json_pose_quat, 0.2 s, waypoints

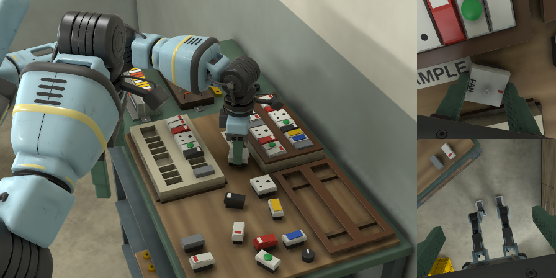R 428 -62 359, 0 0 -100, 0 -100 0, 110. L 613 365 47, 0 -1 -100, -7 -100 1, 44. Base. Camera 628 -751 934, -6 79 -60, 100 6 -2
{"right": {"position": [0.428, -0.062, 0.359], "rotation": [0.002, -1.000, 0.001, -0.001], "gripper": 0.110}, "left": {"position": [0.613, 0.365, 0.047], "rotation": [0.003, 0.999, -0.033, 0.001], "gripper": 0.044}, "base": [0.000, 0.000, 0.000]}

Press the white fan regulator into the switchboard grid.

{"right": {"position": [0.427, -0.062, 0.359], "rotation": [0.001, -1.000, 0.001, 0.000]}, "left": {"position": [0.607, 0.366, 0.075], "rotation": [0.004, 1.000, -0.029, -0.002], "gripper": 0.034}}
